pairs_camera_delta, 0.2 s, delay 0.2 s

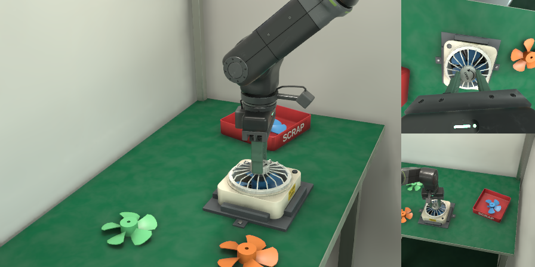R 117 57 1016, 5 90 43, -27 43 -86, 36. Camera 584, -5 -90 -43

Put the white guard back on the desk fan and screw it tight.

position x=+0 y=+1 z=+1 rotation rx=+0.1 ry=+1.8 rz=+0.8 grip=+13
